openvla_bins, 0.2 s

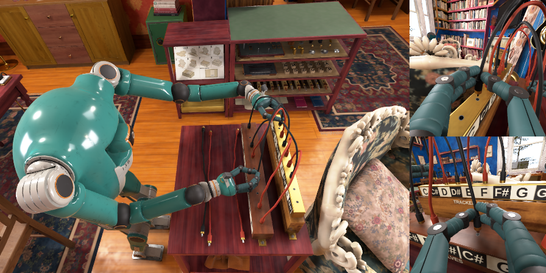R 187 143 889, 95 -27 17, 32 72 -61, 2, tips 0 -12 145, 12 5 147, -12 11 147. L 301 -77 955, 51 61 -61, -86 41 -32, 3, tips 0 13 146, 12 -4 147, -12 -10 146. Base. Camera 888, -6 -65 -76

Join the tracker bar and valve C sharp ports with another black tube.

129 131 131 133 130 126 0 128 128 128 128 128 128 128 128 128 129 130 132 125 125 131 0 128 128 128 128 128 128 128 128 128 128 128 128
